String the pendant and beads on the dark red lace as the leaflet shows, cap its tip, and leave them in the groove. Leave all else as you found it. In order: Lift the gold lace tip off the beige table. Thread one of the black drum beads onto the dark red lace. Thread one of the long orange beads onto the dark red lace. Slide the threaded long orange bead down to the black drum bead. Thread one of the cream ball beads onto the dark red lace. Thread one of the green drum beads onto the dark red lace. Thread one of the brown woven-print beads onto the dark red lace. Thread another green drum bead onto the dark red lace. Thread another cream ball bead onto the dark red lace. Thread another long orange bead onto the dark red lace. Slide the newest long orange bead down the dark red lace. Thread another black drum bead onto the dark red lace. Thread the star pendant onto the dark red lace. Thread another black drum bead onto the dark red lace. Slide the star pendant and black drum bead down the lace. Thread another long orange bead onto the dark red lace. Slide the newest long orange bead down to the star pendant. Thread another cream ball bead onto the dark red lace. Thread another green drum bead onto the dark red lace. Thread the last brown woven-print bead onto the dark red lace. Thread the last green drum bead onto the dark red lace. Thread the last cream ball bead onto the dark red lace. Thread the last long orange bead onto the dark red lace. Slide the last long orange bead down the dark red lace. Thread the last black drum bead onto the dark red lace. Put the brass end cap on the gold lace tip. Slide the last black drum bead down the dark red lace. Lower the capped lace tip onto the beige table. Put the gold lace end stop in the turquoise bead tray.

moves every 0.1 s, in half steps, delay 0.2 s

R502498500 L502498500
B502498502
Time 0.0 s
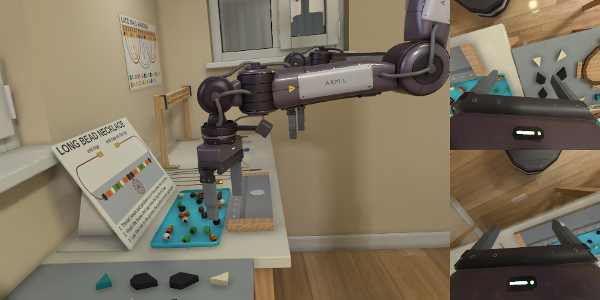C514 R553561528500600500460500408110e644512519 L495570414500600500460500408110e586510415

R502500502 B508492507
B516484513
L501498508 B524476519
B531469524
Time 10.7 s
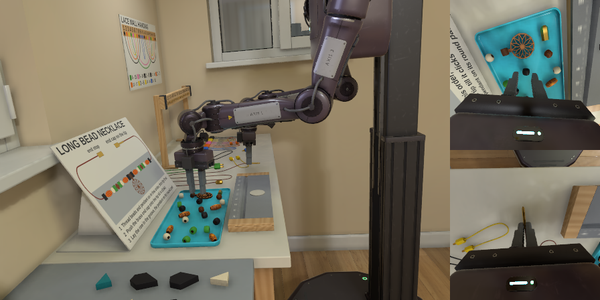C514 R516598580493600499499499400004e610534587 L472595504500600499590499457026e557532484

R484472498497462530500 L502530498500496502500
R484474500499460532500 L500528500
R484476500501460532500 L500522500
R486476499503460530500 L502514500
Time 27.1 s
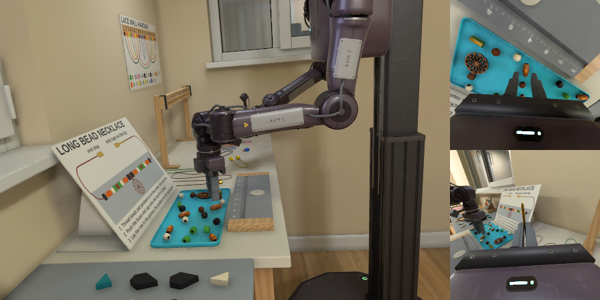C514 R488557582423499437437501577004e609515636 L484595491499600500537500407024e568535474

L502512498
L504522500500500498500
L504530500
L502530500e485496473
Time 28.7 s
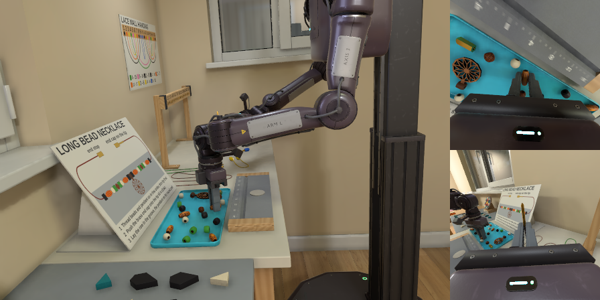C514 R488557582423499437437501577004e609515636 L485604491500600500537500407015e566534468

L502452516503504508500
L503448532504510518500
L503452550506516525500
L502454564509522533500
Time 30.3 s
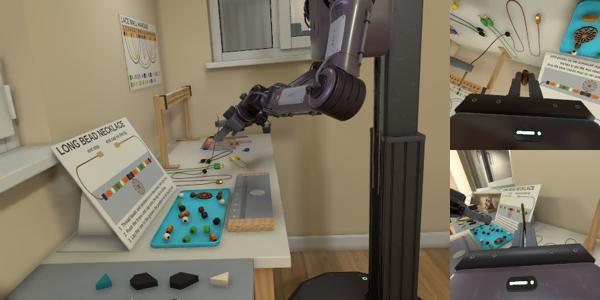C514 R488557582423499437437501577004e609515635 L489561546431557545463526411015e557522437

L516438585512526545500e478510538
L516442581512526541500e478508538
L511450573510524537500e475504537
L500464562509520531500e473500537
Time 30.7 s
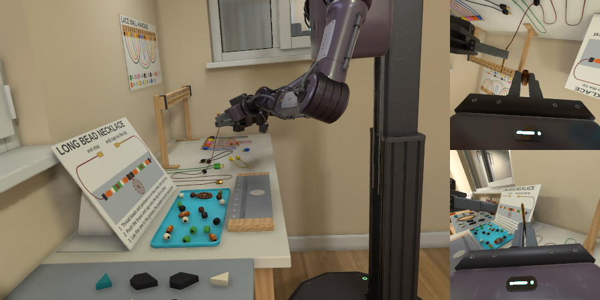C514 R488557582423499437437501577004e609515636 L492547565427527563439516423015e552524445

L487478552508516525500e473498537
L484492540506512518500
L486498525503508512500
L491498511
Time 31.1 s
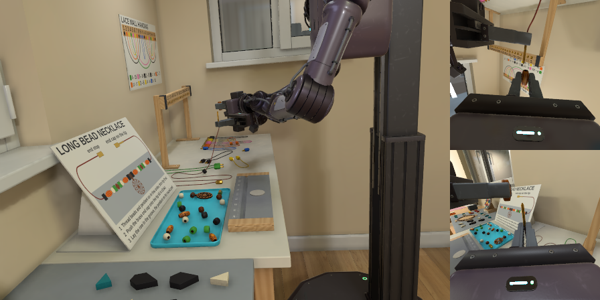C514 R489557582423499437437501577004e609515635 L491539580434505575425504434015e546525454

hold
L502498498500500500500
hold
hold
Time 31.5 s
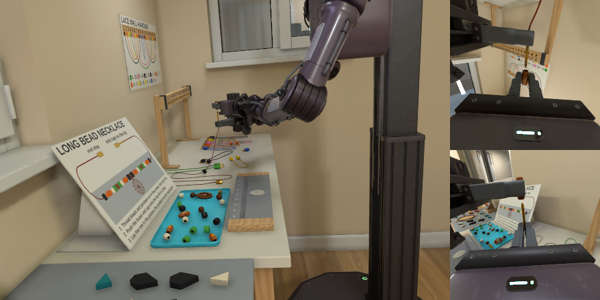C514 R488557582423499437437501577004e609515635 L489539584437500577423500437015e544525457

L502504500
L502510500
L504514498
L504516498
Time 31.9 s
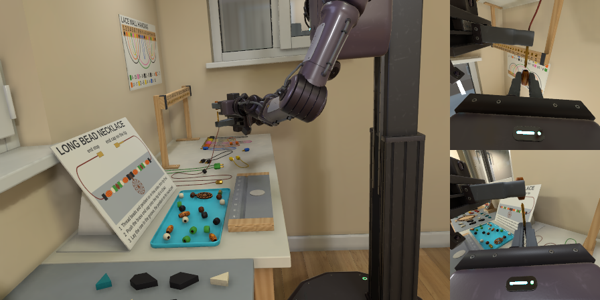C514 R488557582423499437437501577004e609515635 L489539584437500577423500437015e544525457

L502514498
L502512498
hold
hold
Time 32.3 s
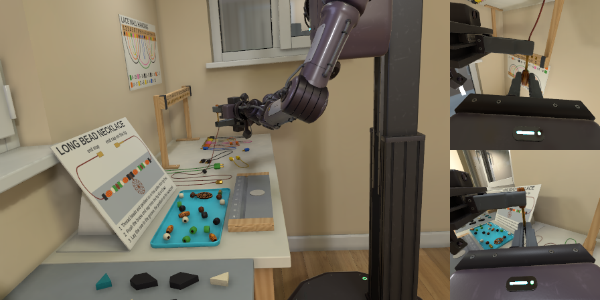C514 R488557582423499437437501577004e609515635 L489543585437500577423500437015e545526458

hold
hold
L500498498500500500510
L502498498500500500506
L502498498
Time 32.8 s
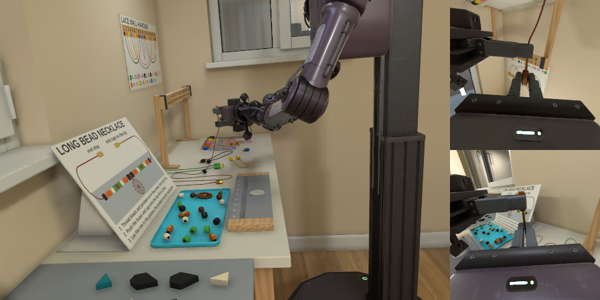C514 R488557582423499437437501577004e609515635 L489544585437501577423500437015e545526458

hold
hold
hold
L502498498500500502479
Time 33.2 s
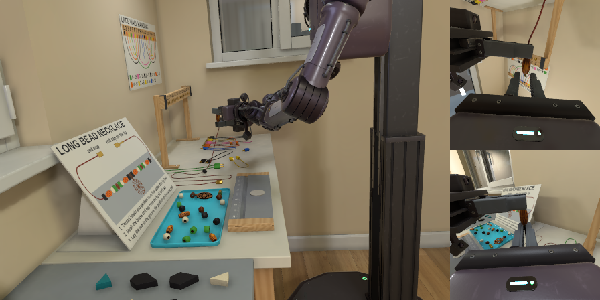C514 R488557582423499437437501577004e609515635 L489544585437501577423500437021e545526458

hold
hold
hold
hold
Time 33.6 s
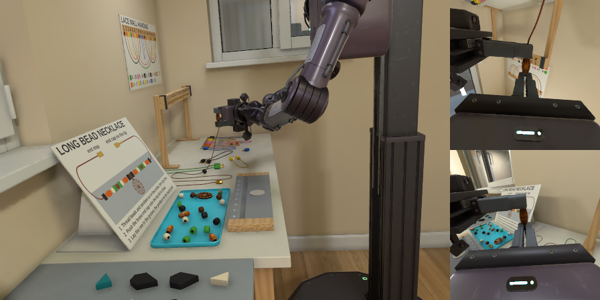C514 R488557582423499437437501577004e609515635 L489544585437500577423500437003e545526458

hold
R502498498500500500510
R502498498500500500509
hold
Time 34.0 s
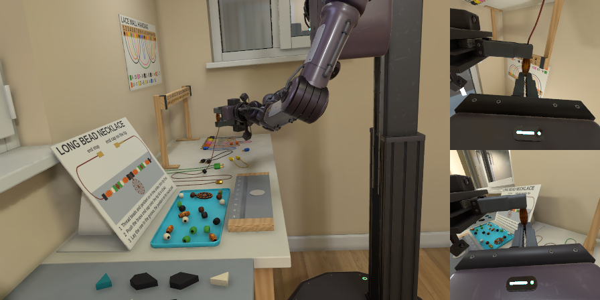C514 R488557582423499437437501577004e609515636 L489544585437500577423500437003e545526458

hold
R502500498
R500510498502500498497
R498526498505500493500
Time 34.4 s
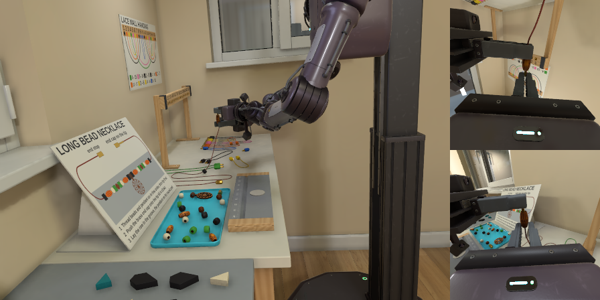C514 R488557582423499437437501577013e609515636 L489544585437500577423500437003e545526458

R494550501511500489500
R490574501515500485500
R482598502516500478500
R474610503520500476500
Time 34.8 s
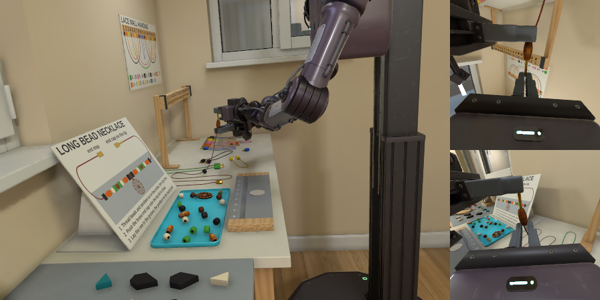C514 R487566582423508437437500577011e607516635 L489544585437500577423500437003e545526458

R470606505520500476500
R481588510516500480514
R516550521511500489500e492504497
R549516529506500495500e529488513
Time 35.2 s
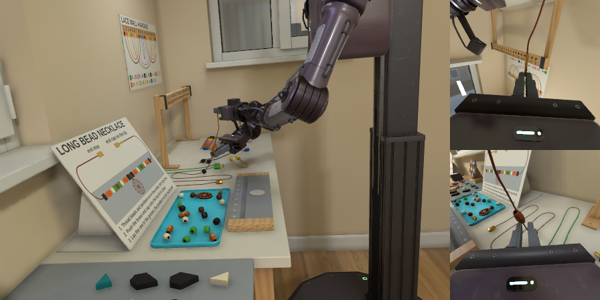C514 R481589583426529439437501577011e595520632 L489544585437500577423500437003e545526458

R563502532502500498500e542480520
R559498530 L504498498
R542498520
R523498510
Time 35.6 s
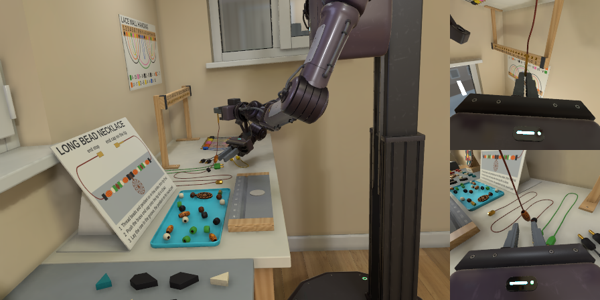C514 R491594590427534440437501577025e599518634 L489544585437500577423500437003e545526458

R510498503
R504498500
hold
hold
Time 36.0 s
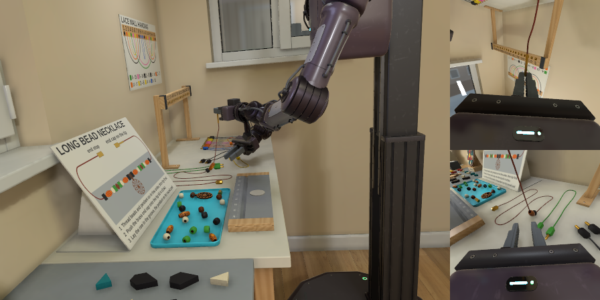C514 R496593592427534440437501577025e603516637 L489544584437500577423500437003e545526458

hold
hold
R502488496498500502500
R502474496496500504500
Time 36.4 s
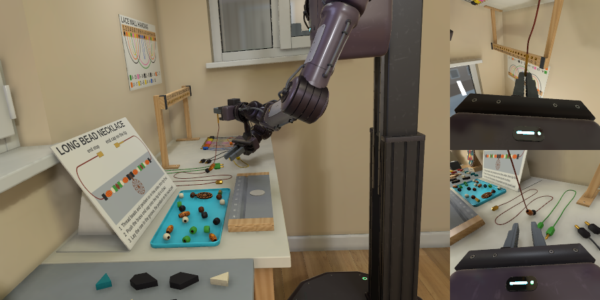C514 R496594592427534440437501577025e603516637 L489544584437500577423500437003e545526458

R503454494493500511500
R505432491489500515500
R505408489484500520500
R505390487480500524500
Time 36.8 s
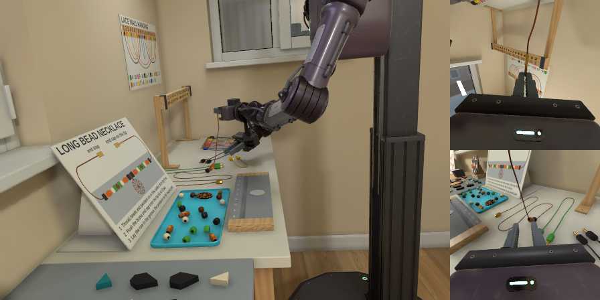C514 R496586591426527439437500577025e605514637 L489544584437500577423500437003e545526458

R502388484480500524500e532488499
R494398478482500522500
R475434468487500515500
R460470464
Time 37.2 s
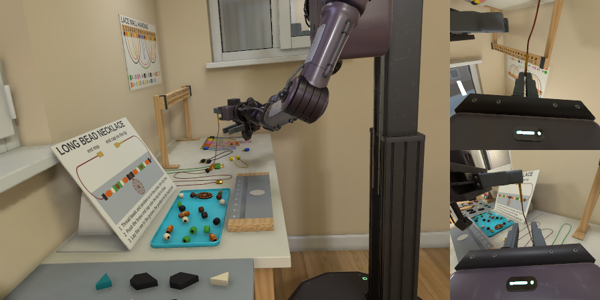C514 R496563589423506437437501577025e612510639 L489544584437500577423500437003e545526458

R467490469
R480496480
R493498491500500502500
R502498496
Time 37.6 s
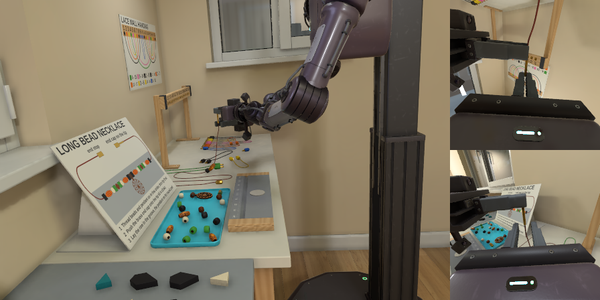C514 R489557582423500437437501577025e610514637 L489544584437500577423500437003e545526458

hold
R502498498500500500475
hold
hold
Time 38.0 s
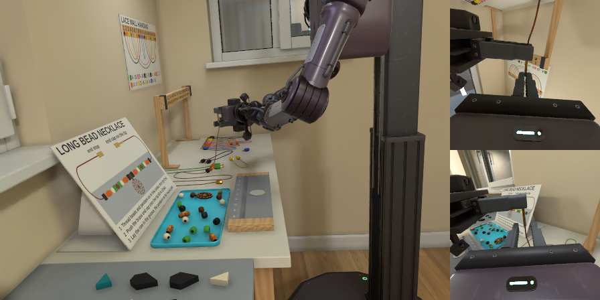C514 R489557582423499437437500577025e609514636 L489544585437500577423500437003e545526458

hold
hold
hold
hold
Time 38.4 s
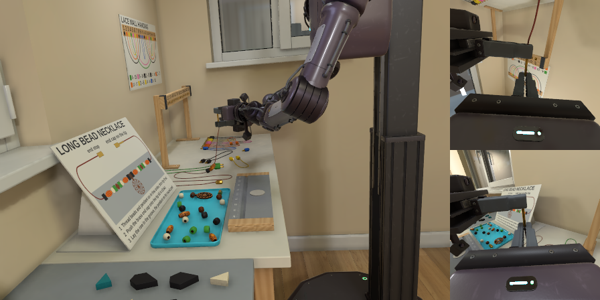C514 R488557582423499437437500577004e609515636 L489544584437500577423500437003e545526458

hold
hold
L502498498500500500510
L502498498500500500509
hold
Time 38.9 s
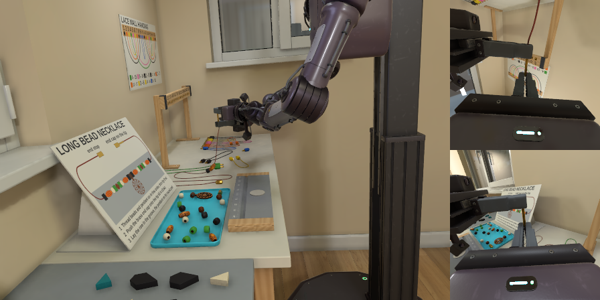C514 R489557582423499437437500577004e609515636 L489544584437500577423500437003e545526458

hold
L504498496500500500514
L511500487500498496500
L518502476497496492500
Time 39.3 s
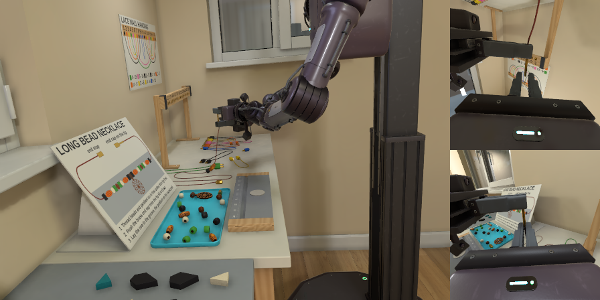C514 R489557582423499437437500577004e609514636 L489544584437500577423500437012e545526458

L522508458493494487500
L524518441490490479500e514492454
L511534431487486469500
L499548424482482464500
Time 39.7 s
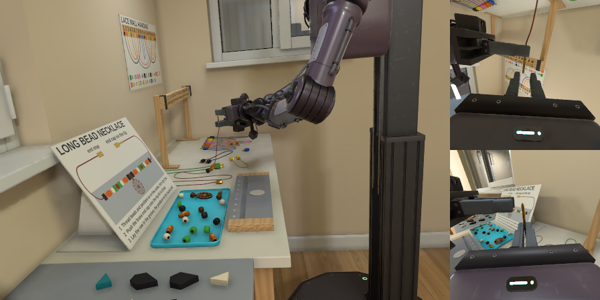C514 R489557582423499437437500577004e609514636 L493545578434509575425504434026e548526453

L492556414480480458500
R502498498 L491560408477480454500
R508494497 L493562406477480454500e504476455
R512490497 L493562406477478454500
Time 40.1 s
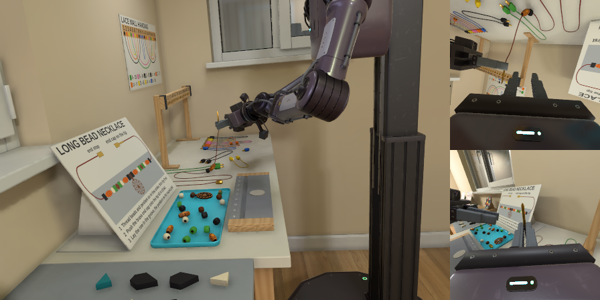C514 R489557582423499437437500577004e609515636 L492557560432539562438514423026e551523442

R514488497 L495560406477478452500
R512488497 L497560406477478452500
R508492497 L497558408477478454500
L497558408477480454500
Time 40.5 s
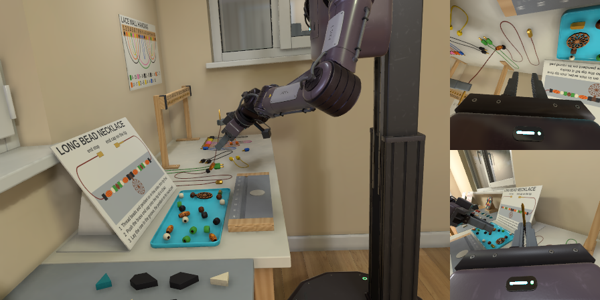C514 R491555581423500437437500577004e610513637 L490570539443571542458519411026e554518433

L499558408477480454500e509534551
L501558407477478452500e492534567
L504554413477480454500e477528573
L505548423480482458500e464514564
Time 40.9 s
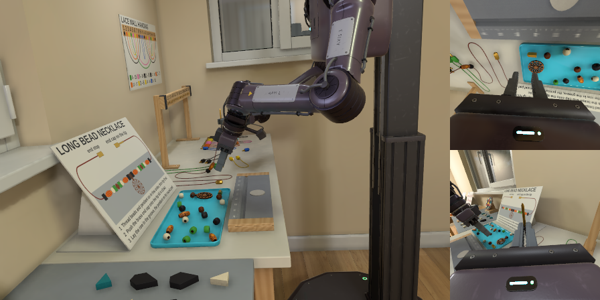C514 R491555581423499437437500577004e611513637 L489583518466592519479513403026e558523438

L504536441485486465500e454498543
L506526459490490475500e436472504
L505518471492492483500e434460484
L501512474495494486500e448464487
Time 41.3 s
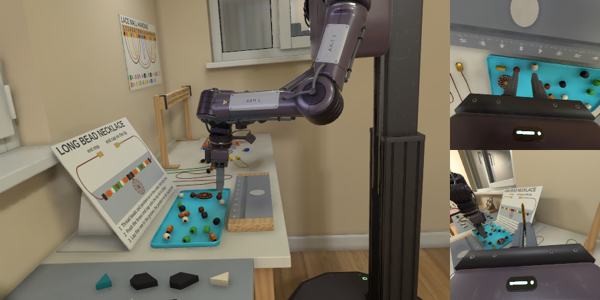C514 R491555581423499437437500577004e611513637 L489593503492600504494504400026e552526450

L503506486e471480495
R502498500
L502498500500500500500
L502498500
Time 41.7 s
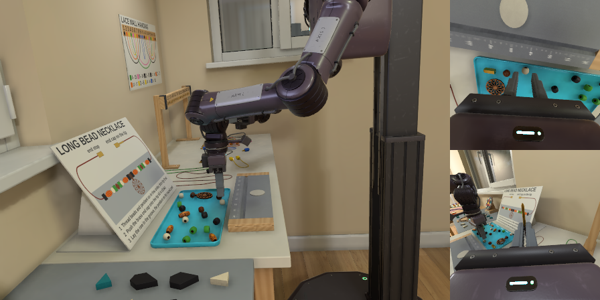C514 R491555581423499437437500577004e611513637 L490595499500600500498500400026e542519446

hold
hold
hold
hold
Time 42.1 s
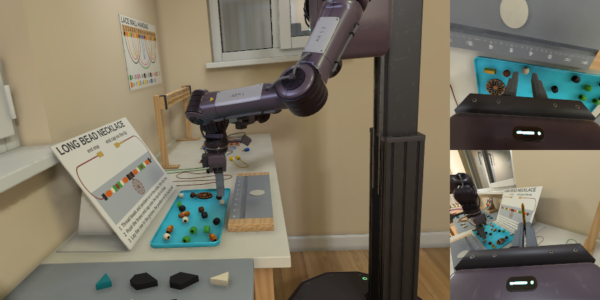C514 R491555581423499437437500577004e611513637 L490595499500600500498500400026e541519446

L502498502
hold
hold
L502500498
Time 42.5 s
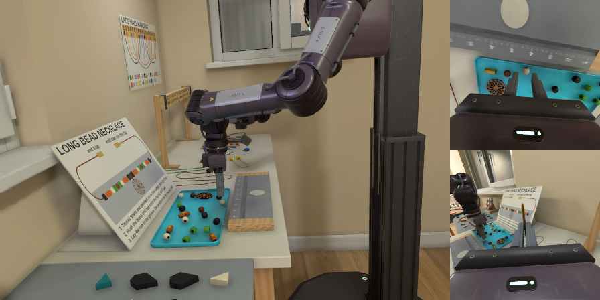C514 R491555581423499437437500577004e611513637 L490595499500600500498500400026e541519446

hold
hold
hold
L502508498
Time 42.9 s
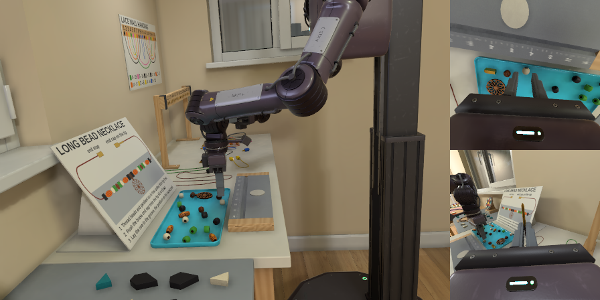C514 R491555581423499437437500577004e611513637 L490595499500600500498500400026e541519446

L500518498500498500500e492494499
L500526498e488492497
L500532496e494496501
L502530498500500500500
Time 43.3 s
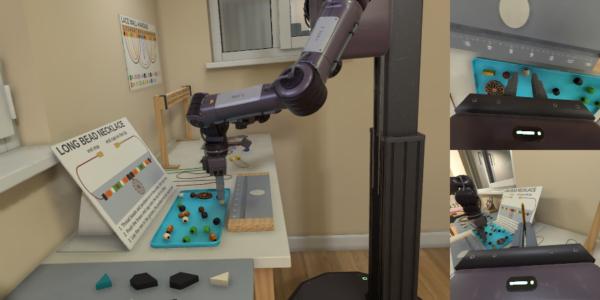C514 R491555581423499437437500577004e611513637 L489598499500600500499500400026e541519446

L502520500
L504510500
L504502498500500500483
hold
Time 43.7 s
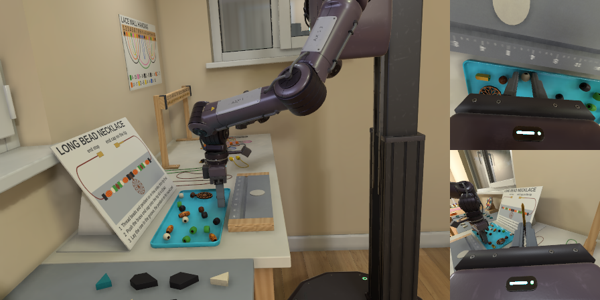C514 R491555581423499437437500577004e611513637 L489604499501600500499500400026e541519446

hold
hold
hold
hold
L500498500
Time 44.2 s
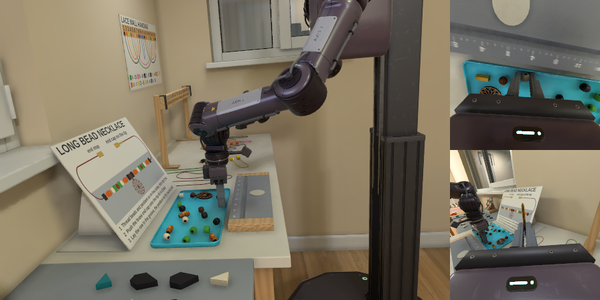C514 R491555581423499437437500577004e611513637 L490604499501600500499500400017e541519446

L500488500
L500476502500500502500
L503460510503502506500
L502446524507506513500
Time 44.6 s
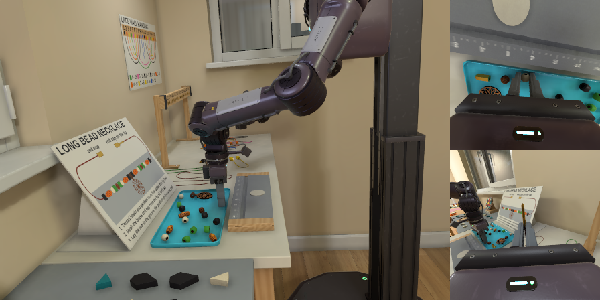C514 R491555581423499437437500577004e611513637 L489603499501600500499500400016e541519446

L502446544510512523500
L504450560515514531500
L503446576520518538500
L502440584520520542500
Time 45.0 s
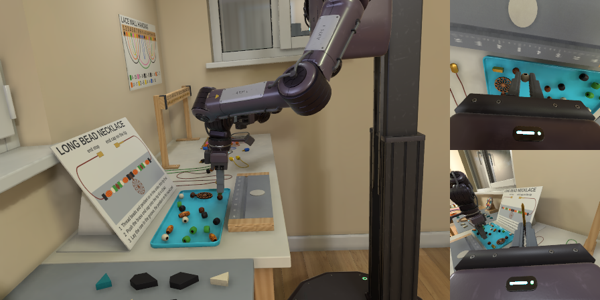C514 R491555581423499437437500577004e611513637 L489593504490599505493504400016e543518442

L507436588522520544500
L507434590523522546500e504474459
L507434588523522546500e487470469
L507432588523520546500e479476486
